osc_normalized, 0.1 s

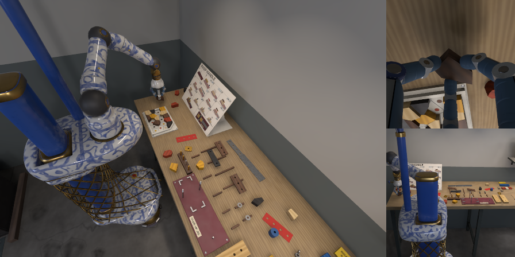R 421 324 56, 0 1 -100, 75 -66 0, 28, tips 0 -22 145, 20 11 146, -18 10 146. Base. Camera 167 -702 842, 32 60 -74, 90 -43 4

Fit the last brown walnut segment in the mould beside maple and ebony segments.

[-0.057, -0.121, 0.012, -0.001, -0.001, -0.173, 0.82, 0.000, 0.000, 0.000, 0.000, 0.000, 0.000, 0.004, -0.007, -0.003, 0.000, 0.000, 0.000]
